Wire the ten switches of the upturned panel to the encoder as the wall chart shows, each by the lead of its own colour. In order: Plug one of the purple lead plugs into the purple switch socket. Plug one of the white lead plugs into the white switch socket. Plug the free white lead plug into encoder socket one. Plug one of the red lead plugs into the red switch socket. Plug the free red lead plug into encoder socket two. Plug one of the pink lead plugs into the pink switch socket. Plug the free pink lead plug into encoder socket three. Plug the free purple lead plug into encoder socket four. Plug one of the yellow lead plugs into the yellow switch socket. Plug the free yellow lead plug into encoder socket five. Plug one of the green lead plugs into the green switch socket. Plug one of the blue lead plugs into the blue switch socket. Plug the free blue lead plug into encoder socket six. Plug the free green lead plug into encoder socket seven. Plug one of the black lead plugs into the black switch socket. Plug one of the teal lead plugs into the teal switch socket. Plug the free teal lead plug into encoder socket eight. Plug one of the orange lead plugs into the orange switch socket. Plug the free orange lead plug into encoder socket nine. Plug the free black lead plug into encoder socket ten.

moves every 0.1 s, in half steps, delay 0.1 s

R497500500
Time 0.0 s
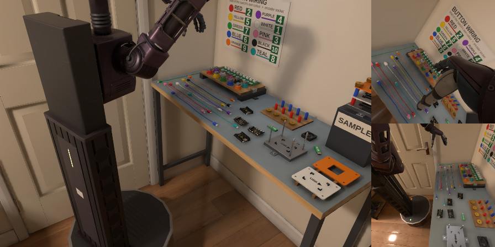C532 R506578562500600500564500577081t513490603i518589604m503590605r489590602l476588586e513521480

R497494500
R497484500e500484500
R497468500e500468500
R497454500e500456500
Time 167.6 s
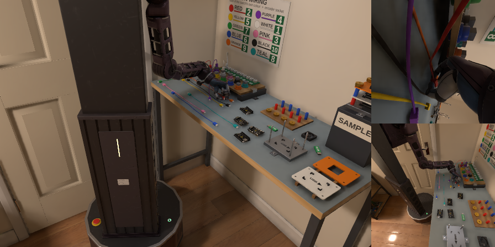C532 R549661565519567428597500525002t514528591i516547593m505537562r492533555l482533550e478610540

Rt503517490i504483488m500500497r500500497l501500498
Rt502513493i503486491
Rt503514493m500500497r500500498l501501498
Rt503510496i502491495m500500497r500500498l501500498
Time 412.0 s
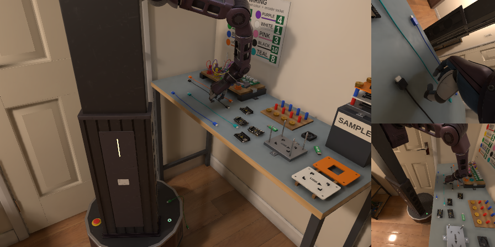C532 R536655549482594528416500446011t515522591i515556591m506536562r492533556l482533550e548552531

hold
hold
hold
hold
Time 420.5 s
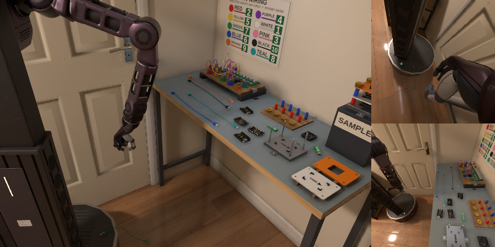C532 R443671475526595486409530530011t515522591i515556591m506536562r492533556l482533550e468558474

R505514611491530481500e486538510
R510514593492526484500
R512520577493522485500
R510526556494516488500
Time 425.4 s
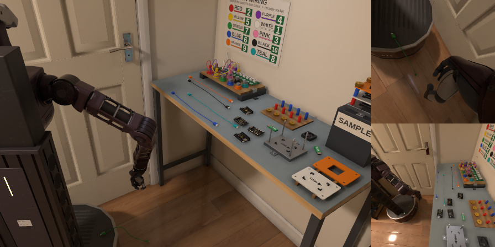C532 R446758505536587468429548551011t515522591i515556591m506536562r492533556l482533550e460651478

R497544500e500546500
R498542499e500544500
R497542500e500544500
R500544500e500544500
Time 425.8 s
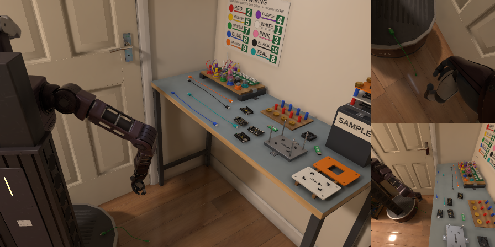C532 R446767505536587468429548551011t515522591i515556591m506536562r492533556l482533550e460660478

R500544500e500546500
R500540500e502542501
R497534500e504538501
R497528500e506532499
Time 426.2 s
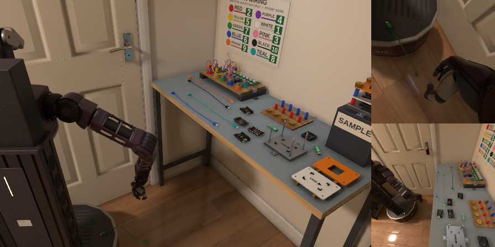C532 R446776505536587468429548551011t515522591i515556591m506536562r492533556l482533550e460669478

R498522499e503524500
R500514500e502516501
R500508500
hold
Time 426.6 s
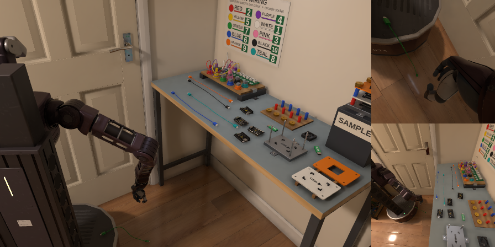C532 R446780505536587468429548551011t515522591i515556591m506536562r492533556l482533550e461673478

hold
R497500500
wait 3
R500506500e500508500
R500516500e500516500
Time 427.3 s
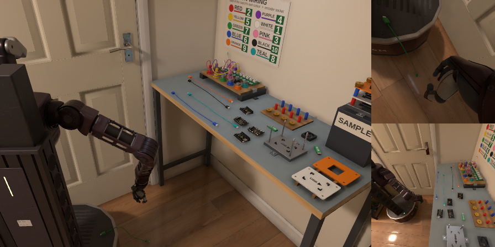C532 R446781505536587468429548551011t515522591i515556591m506536562r492533556l482533550e461674478

R498526499e500528500
R500536500e500536500
R500544500e499546502
R499552502e496552502
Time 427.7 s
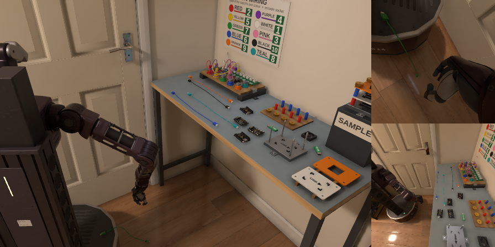C532 R446786505536587468429548551011t515522591i515556591m506536562r492533556l482533550e461679478

R497554500e494554501
R498552499e494552501
R500544500e498544499
R500542500e500544500
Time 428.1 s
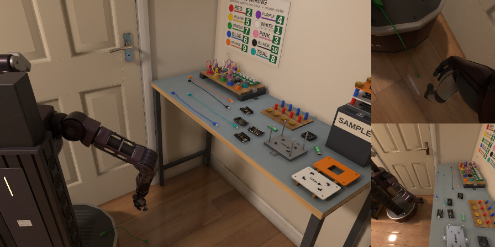C532 R446796505536587468429548551011t515522591i515556591m506536562r492533556l482533550e460689478

R500542500e500544500
R500544500e500544500
R499544502e499546502
R497542500e500544500
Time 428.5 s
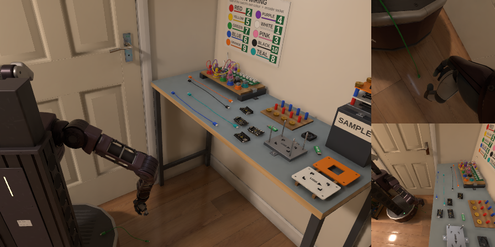C532 R446805505536587468429548551011t515522591i515556591m506536562r492533556l482533550e460698478

R498540499e500542500
R498540499e500540500
R500538500e500540500
R499538502e500540500
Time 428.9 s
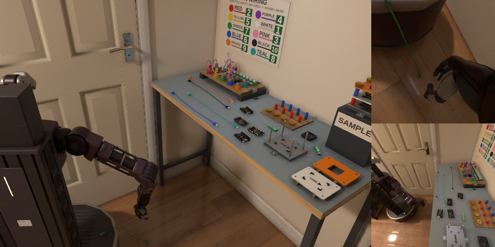C532 R446814505536587468429548551011t515522591i515556591m506536562r492533556l482533550e460707478

R500538500e502540501
R500540500e500542500
R500544500e500544500
R500546500e500546500
